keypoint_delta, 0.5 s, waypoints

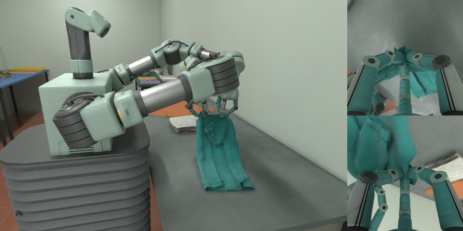R 136 297 890, 28 91 31, -50 -14 85, 3, tips 0 -11 143, 9 5 143, -7 4 143. L 234 298 895, -4 98 17, 100 3 2, 4, tips 0 11 144, 8 -5 142, -8 -5 143. Base. Camera 473, 1 32 95, 100 -2 0

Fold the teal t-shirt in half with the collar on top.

R499500501505502493496499508t500517490i476487482m523487482 L500500500506501501495500500t500481489i479512484m522513484 B500500500
